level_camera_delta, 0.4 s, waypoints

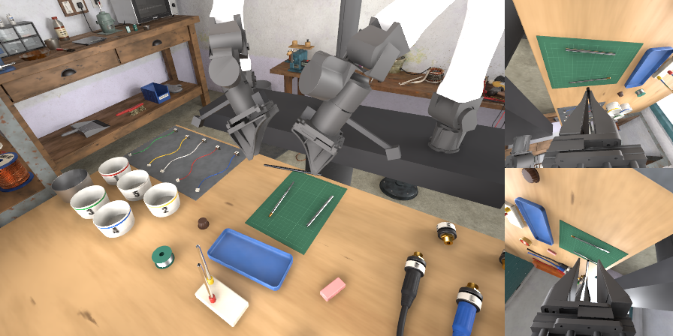R -37 365 515, 39 82 -42, 38 27 88, 31. L 103 378 452, -51 86 5, -37 -17 -91, 5. Camera 474, -6 62 78, 100 10 0

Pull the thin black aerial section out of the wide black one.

R501500499500500500497 L500499499499503500495
